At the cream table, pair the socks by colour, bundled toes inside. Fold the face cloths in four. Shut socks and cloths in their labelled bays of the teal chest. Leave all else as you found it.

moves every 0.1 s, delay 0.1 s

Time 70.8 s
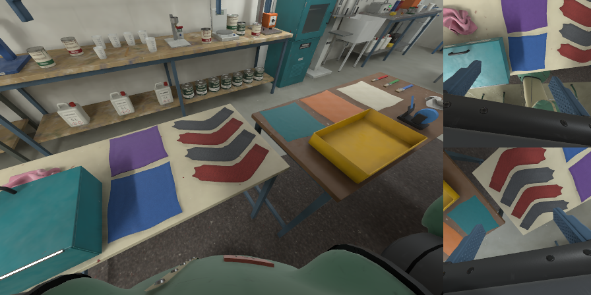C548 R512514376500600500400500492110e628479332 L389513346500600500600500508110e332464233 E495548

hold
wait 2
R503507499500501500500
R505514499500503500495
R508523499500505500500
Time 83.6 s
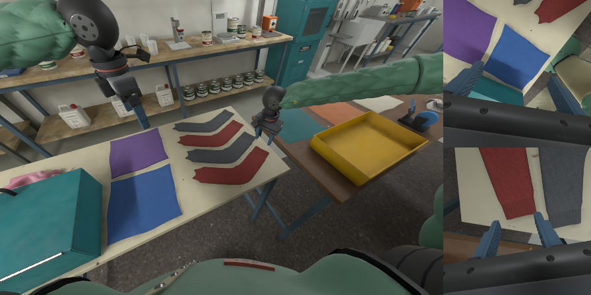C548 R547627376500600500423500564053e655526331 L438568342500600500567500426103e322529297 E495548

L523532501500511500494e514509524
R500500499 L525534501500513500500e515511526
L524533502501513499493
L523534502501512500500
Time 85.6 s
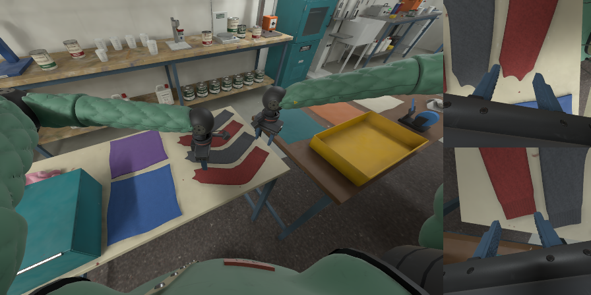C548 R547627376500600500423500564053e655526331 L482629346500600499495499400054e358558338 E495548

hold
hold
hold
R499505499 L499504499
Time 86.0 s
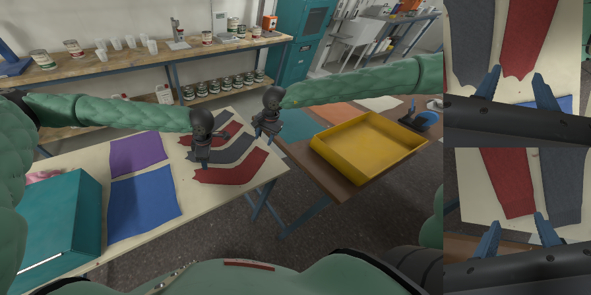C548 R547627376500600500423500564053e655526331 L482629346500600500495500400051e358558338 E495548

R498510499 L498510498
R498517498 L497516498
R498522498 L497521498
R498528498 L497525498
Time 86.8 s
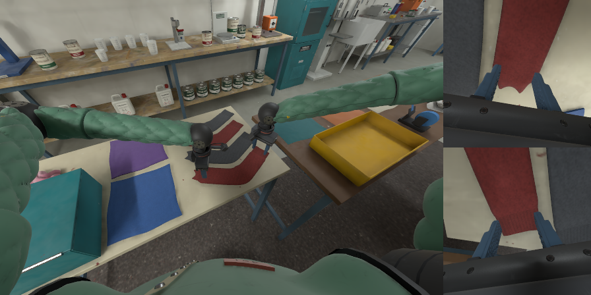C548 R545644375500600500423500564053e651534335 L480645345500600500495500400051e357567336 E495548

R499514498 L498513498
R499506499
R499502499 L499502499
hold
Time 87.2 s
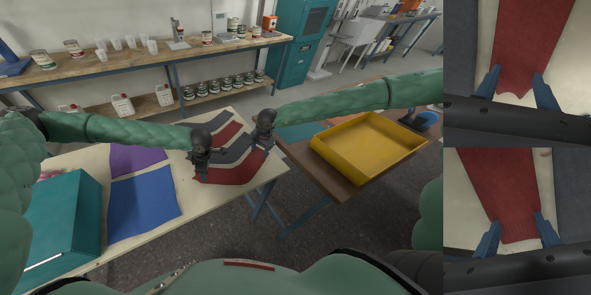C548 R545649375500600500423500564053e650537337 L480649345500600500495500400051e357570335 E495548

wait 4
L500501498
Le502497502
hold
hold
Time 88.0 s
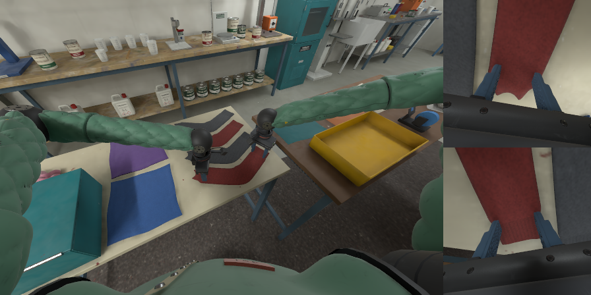C548 R545649375500600500423500564053e650536337 L480649345500600500495500400051e357570336 E495548

hold
R500501499
R500502499 L499502499
R499503499 L500503499
R499503499 L500503500
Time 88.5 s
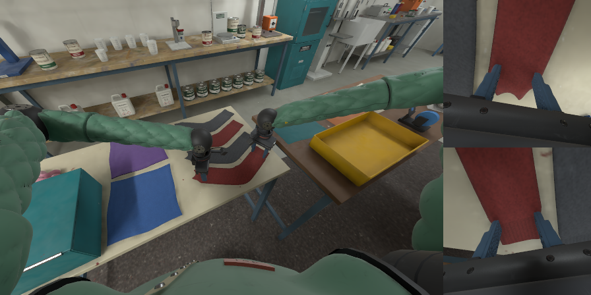C548 R545649375500600500423500564053e650537337 L480649345500600500495500400051e357569336 E495548

R500503499 L499503500
R500503499 L499503499
R499503499 L500503499
R499503499500500500497 L500503499
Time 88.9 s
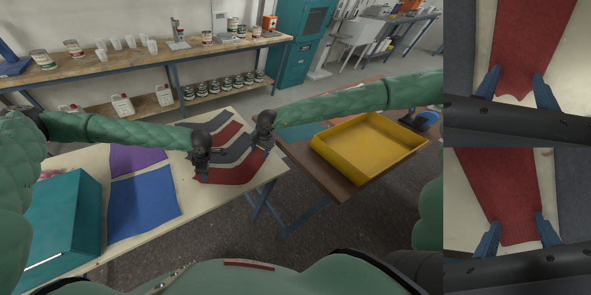C548 R545650375500600500423500564053e650537337 L480650345500600500495500400051e357570336 E495548

R500503499500500500508 L499503499
R500503499 L499503499
L499503499
hold
hold
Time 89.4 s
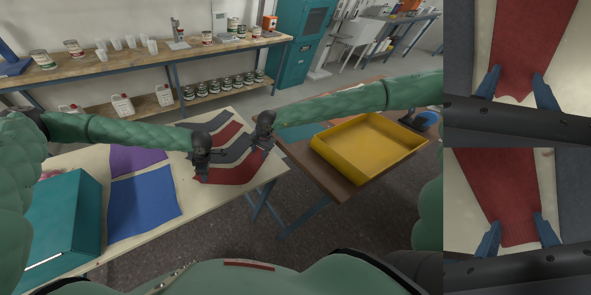C548 R545651375500600500423500564051e650538337 L480651345500600500495500400051e357571336 E495548

hold
hold
R500503499500500500494 L499503499500500501494
hold
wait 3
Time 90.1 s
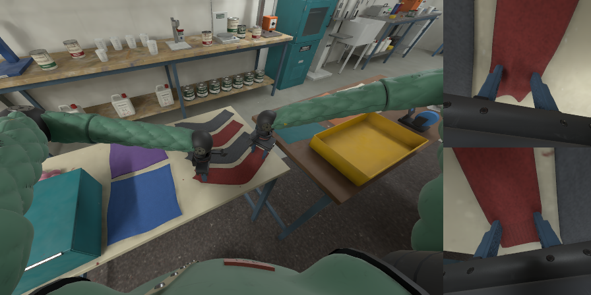C548 R545651375500600500423500564051e650538338 L480651345500600500495500400045e358571336 E495548

R499502499
hold
hold
R500503499500500500494 L500502499500500500494
hold
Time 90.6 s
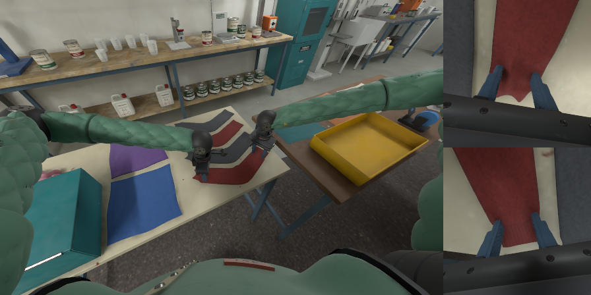C548 R545651375500600500423500564045e650538338 L480651345500600500495500400045e358570336 E495548

R500502499 L499503499
hold
hold
R500503499
R500503499500500500493 L499503499500500500494
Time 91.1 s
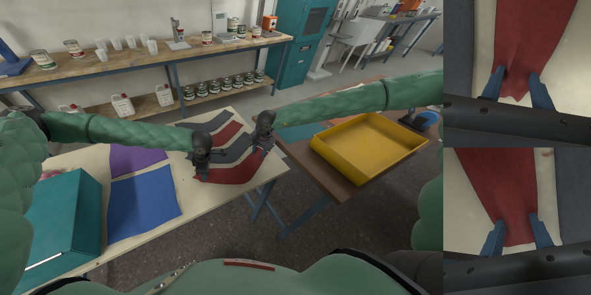C548 R545651375500600500423500564039e650538337 L480651345500600500495500400040e358571336 E495548

hold
hold
hold
hold
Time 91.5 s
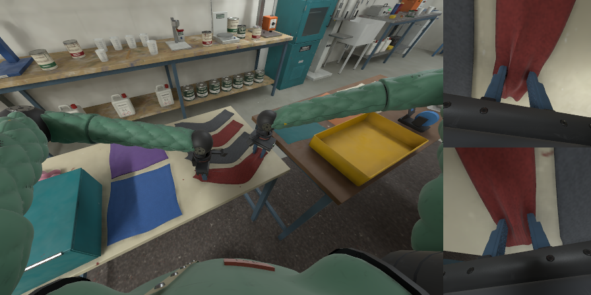C548 R545651375500600500423500564033e650538337 L480651345500600500495500400034e358571336 E495548

R500502499
R500502499501500500494 L499503499500500500493
hold
R500503499
hold
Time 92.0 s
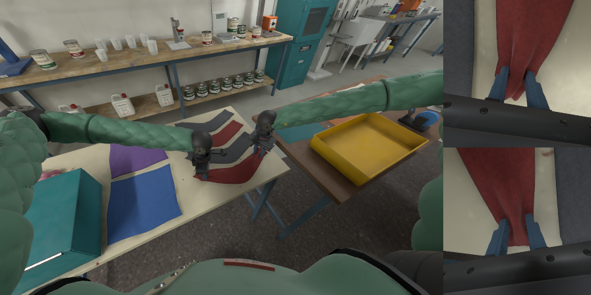C548 R545651375500600501423499564027e650538337 L480651345500600500495500400027e358571336 E495548

R500503499500500500494 L500503499500500500494
hold
hold
R499502499
R499502499500500500493 L499503499500500500494
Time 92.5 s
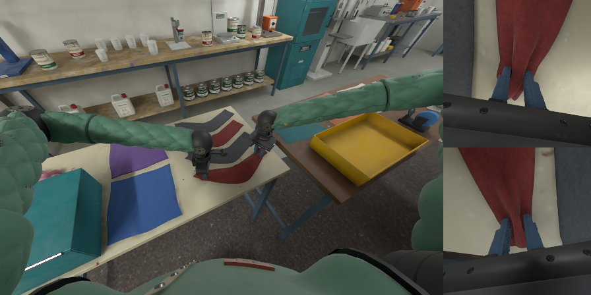C548 R545651375499600500423499564021e650538337 L480651345500600500495500400022e358571336 E495548

R500503499
hold
hold
R500503499500500499495 L499503499500500500494
hold
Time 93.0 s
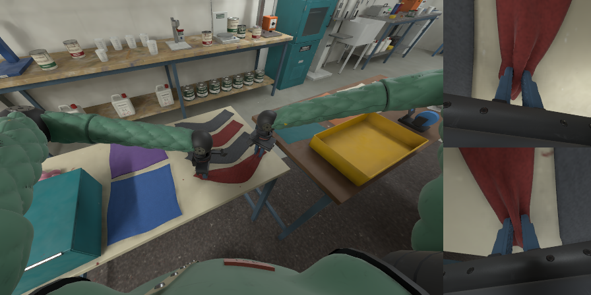C548 R545651375499600500423499564015e650538337 L480651345500600500495500400016e358571336 E495548

hold
R500502499
R500502499500500500495 L500503499500500500495
R500503499500500500495 L500503499500500500495
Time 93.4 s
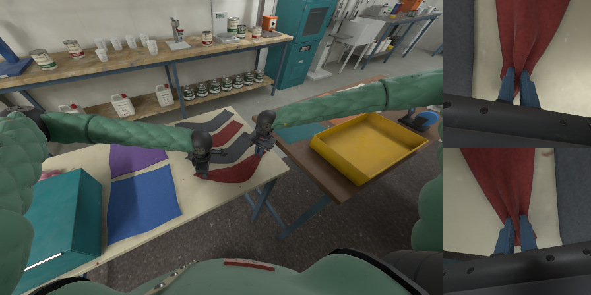C548 R545651375500600500423500564010e650538338 L480651345500600500495500400010e358571336 E495548

hold
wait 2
R499502499500500500490 L499503499500500500490
hold
R500503499
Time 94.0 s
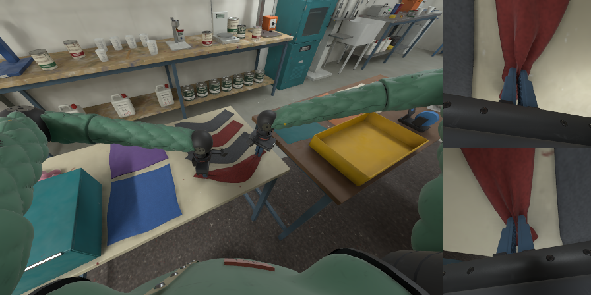C548 R545651375500600500423500564005e650538337 L480651345500600500495500400005e358571336 E495548

hold
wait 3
R500498499 L499499499
R499493499 L499494499
R499486500 L499487500
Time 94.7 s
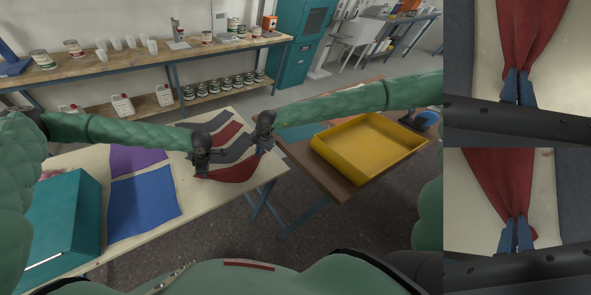C548 R545651375500600500423500564005e650538337 L480651345500600500495500400004e357570336 E495548

R499480500 L499480500
R499476500 L499476501
R498474502e500486498 L498474502
R497472504 L497473505
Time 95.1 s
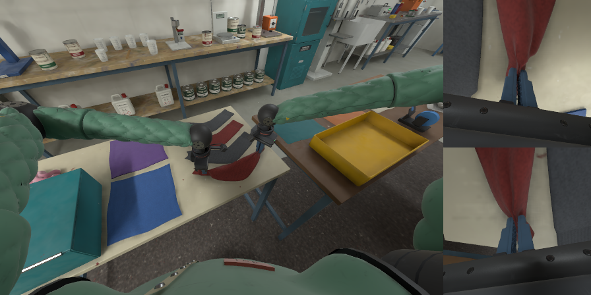C548 R545643375500600500423500564005e652535335 L480643345500600500495500400004e357566336 E495548

R495471506 L496472507
R494471509 L494472509
R493472512 L493472512e496480498
R492475515 L492476515
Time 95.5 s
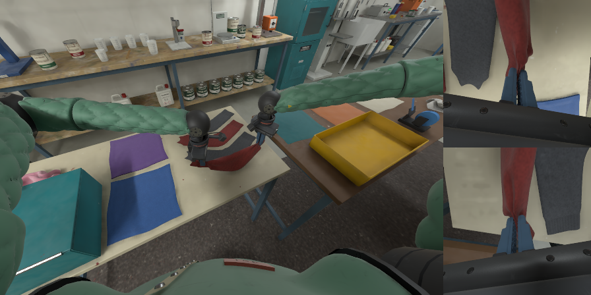C548 R544631378500600500423500564005e652529334 L478631348500600500495500400004e355559335 E495548

R491481516 L491480516
R491487517e487491510 L490487517
R490492518 L490493518
R489495520 L489496520
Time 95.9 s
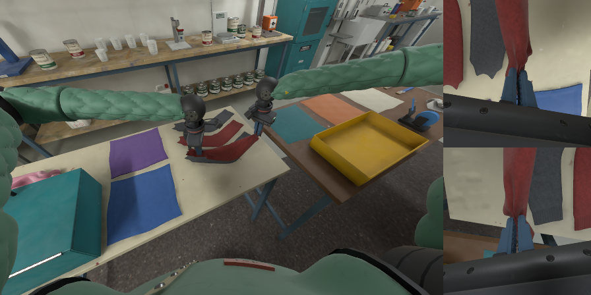C548 R540622385500600500423500564005e648525337 L475622355500600500495500400004e352553334 E495548

R488497521 L488497521
R487497524 L487497524
R487498525 L487498524
R487499524501500500500e480499515 L487499524e498496497
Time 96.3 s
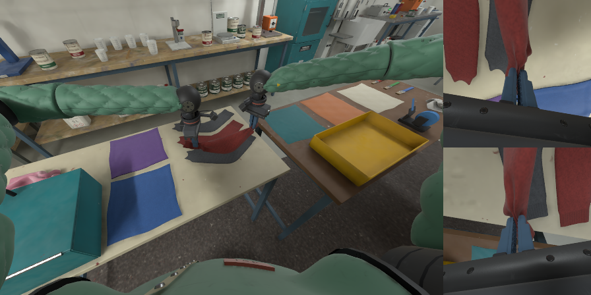C548 R535620395500600500423500564005e642524342 L470620365500600499495499400004e350552332 E495548

R488499521e480498514 L488499522
R490499517 L490499517
R493500511 L493500511
R496500506 L497500506
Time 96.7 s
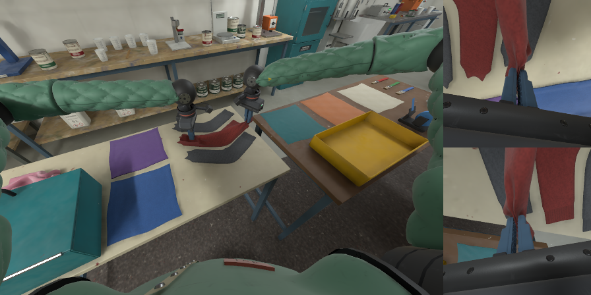C548 R531619404500600500423500564005e635523347 L465620374500600499495499400004e349551330 E495548

hold
hold
hold
hold
hold
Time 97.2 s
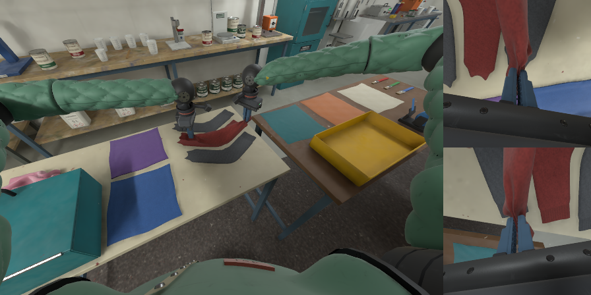C548 R530619406500600500423500564005e634523348 L465620376500600500495500400004e348551330 E495548

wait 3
R499502501 L499502500
R499504503 L497504502
R497507505 L496507505
R496509507 L495509508
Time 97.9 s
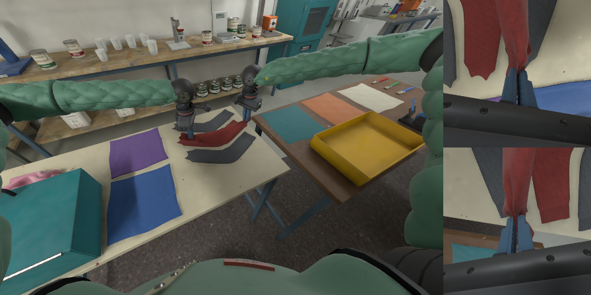C548 R529621407500600500423500564005e633524348 L464621377500600500495500400004e348551330 E495548

R495511510 L494511510
R494512511 L494512511501500501500
R494513511 L494513511
R494512512 L493512511
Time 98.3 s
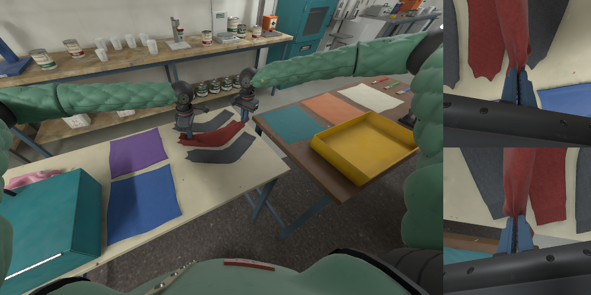C548 R527625411500600500423500564005e630527351 L462625382499600500495500400004e348553330 E495548

R493511512 L493512512
R493512512 L493512512
R494512512 L493512512
R494512512e484507510 L493512512
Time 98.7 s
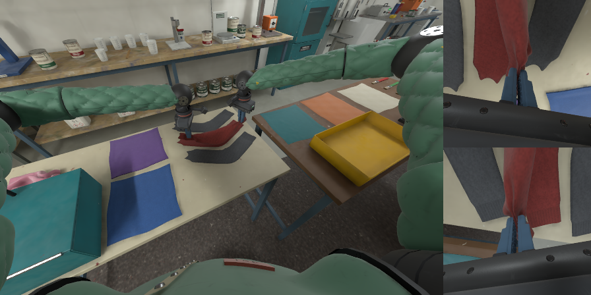C548 R525630417500600500423500564005e625530354 L459630387499600500495500400004e349556330 E495548

R493512511 L494512511
R494513511 L494513511
R494514511 L494514511e504505503
R495514511 L494514511e504504503
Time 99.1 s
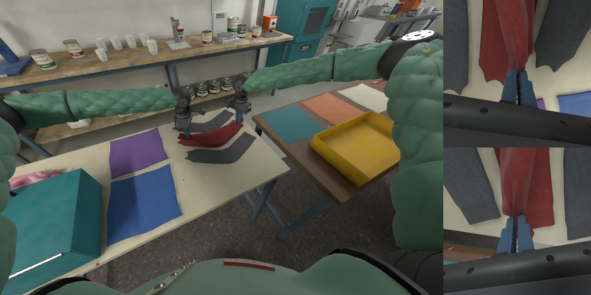C548 R522636422500600500423500564005e620533357 L456636392499600500495500400004e349558330 E495548

R495515510 L495514510
R495515509 L495515509
R495516508 L496516508
R496516507 L496516508
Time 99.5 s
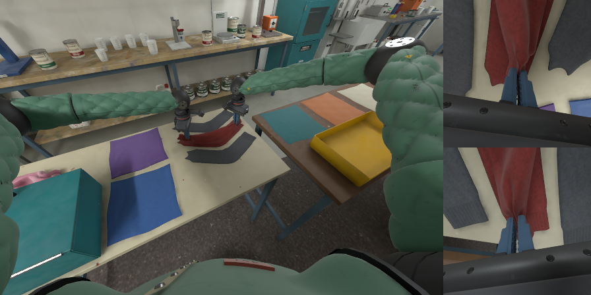C548 R520642427500600500423500564005e616537360 L454642397499600500495500400004e350560331 E495548

R497516506 L497515506
R498513504 L498513504
R499510502 L498511502
R500507501 L499508501
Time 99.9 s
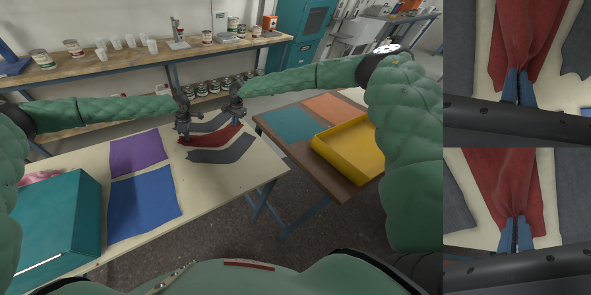C548 R518648429500600500423500564005e613541362 L453648399499600500495500400004e351564331 E495548

R500504500
L500501500
hold
hold
hold
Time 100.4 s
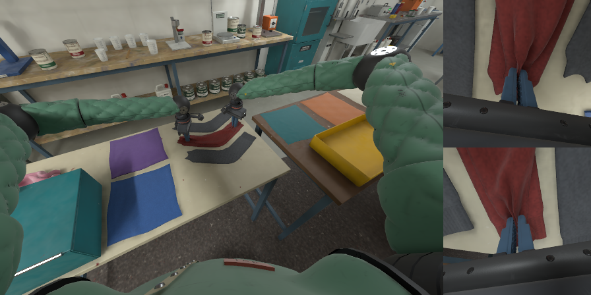C548 R518649430500600500423500564005e612542362 L453649400499600500495500400004e351565331 E495548

R500501500499500500511 L501502499500500499512
R499503500499500500523 L501503500500501499524
hold
L500501499500500500500
hold
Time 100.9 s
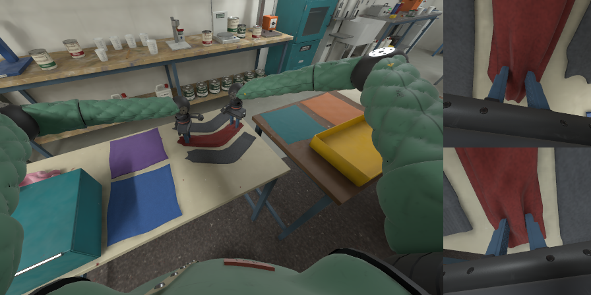C548 R518650430500600499423500564028e611543363 L453650400500600500494500400028e351565331 E495548

R501500499500500500512 L500500499500500500512
hold
R500500499500500500512 L500500499500500500512
hold
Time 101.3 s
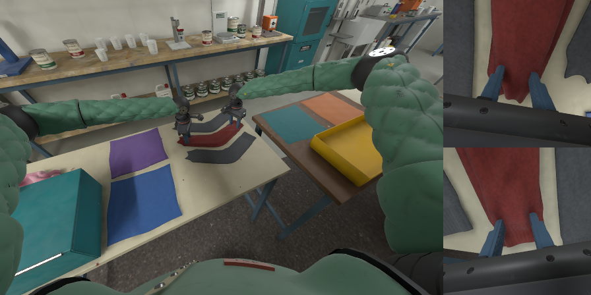C548 R518650430500600499423501564040e611543363 L453650400500600500494500400040e351565331 E495548

hold
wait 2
R500495500 L500495500
R500489500501500500500 L500489500
R500481500e499490500 L500482500e500489502
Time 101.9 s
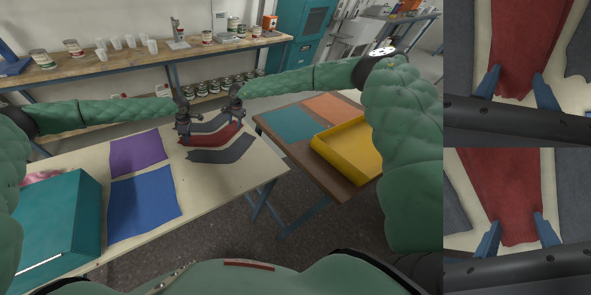C548 R518649430500600499423501564052e611543362 L453649400500600500494500400052e351565331 E495548

R499478501e498489500 L499478501
R498478505e494491502 L498478505
R496482509 L496482510500499500500
R492487517 L492487517
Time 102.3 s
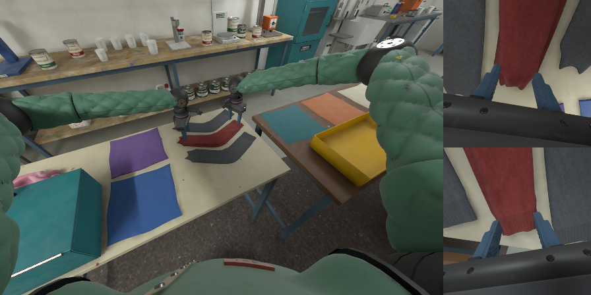C548 R517641431500600500423500564052e612537362 L452641402500600500494500400052e350560331 E495548

R488489526 L489489525
R486491531 L487491531
R486494531 L486493531
R488499527 L487498526
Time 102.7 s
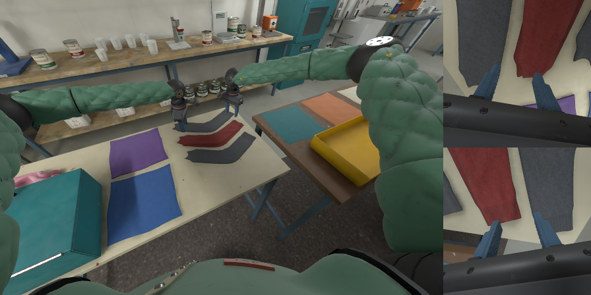C548 R513636442500600500423500564052e604538365 L448636412501600500495500400052e352558333 E495548

R489502523 L489503523
R491511520 L491512520e511505508
R492519517 L492519517
R493524515 L492524514
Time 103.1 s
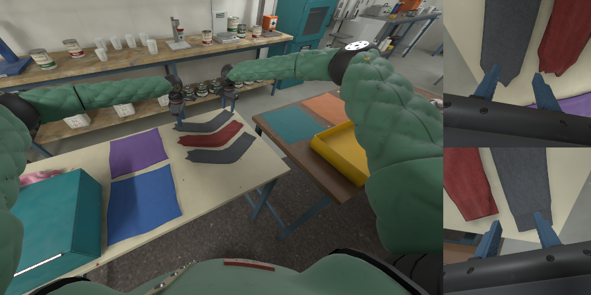C548 R508637452500600499423500564052e594542368 L443637422501600500495500400052e355559335 E495548

R494525511 L494526511
R496521508 L496521508
R498516505 L498515505
R500508502 L499508502
